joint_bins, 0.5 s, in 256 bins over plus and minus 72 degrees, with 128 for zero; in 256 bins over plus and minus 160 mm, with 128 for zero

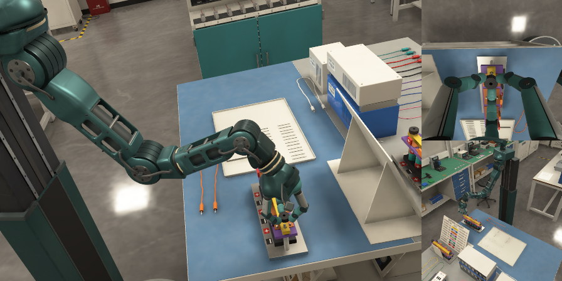R joints 2 26 86 -9 -73 -166, 587 -35 145, 1 0 -100, -96 28 -1, 22, tips 0 -21 152, 15 9 151, -17 10 152. Torso joints 784. Base. Camera 645 -724 880, -23 79 -57, 97 16 -18

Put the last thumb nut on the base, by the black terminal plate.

128 128 128 129 129 126 13 128 128 128 127 127 128 128 128 128 128 128 128 128
